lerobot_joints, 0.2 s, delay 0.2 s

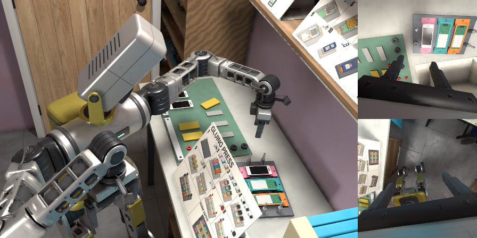R joints 107 41 -64 116 -59 116 -94, 308 -149 419, 0 0 -100, 0 -100 0, 110. L joints 101 106 -95 102 -92 97 35, 272 555 225, 0 0 -100, 64 -77 0, 61. Torso joints 461. Base. Camera 788 -461 1211, -51 55 -66, 70 71 5
{"right_j1.pos": 107.4, "right_j2.pos": 40.7, "right_j3.pos": -64.0, "right_j4.pos": 116.4, "right_j5.pos": -58.7, "right_j6.pos": 115.6, "right_j7.pos": -93.9, "right_grip.pos": 100, "left_j1.pos": 101.3, "left_j2.pos": 106.2, "left_j3.pos": -94.6, "left_j4.pos": 101.9, "left_j5.pos": -91.7, "left_j6.pos": 96.7, "left_j7.pos": 35.2, "left_grip.pos": 56, "t1.pos": 460.9, "forward.pos": 0.0, "left.pos": 0.0, "turn_left.pos": 0.0}

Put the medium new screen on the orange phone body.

{"right_j1.pos": 107.4, "right_j2.pos": 40.8, "right_j3.pos": -63.9, "right_j4.pos": 116.5, "right_j5.pos": -58.8, "right_j6.pos": 115.6, "right_j7.pos": -93.9, "right_grip.pos": 100, "left_j1.pos": 101.3, "left_j2.pos": 106.2, "left_j3.pos": -94.6, "left_j4.pos": 101.9, "left_j5.pos": -91.7, "left_j6.pos": 96.7, "left_j7.pos": 35.3, "left_grip.pos": 56, "t1.pos": 461.0, "forward.pos": 0.2, "left.pos": -0.1, "turn_left.pos": 11.4}
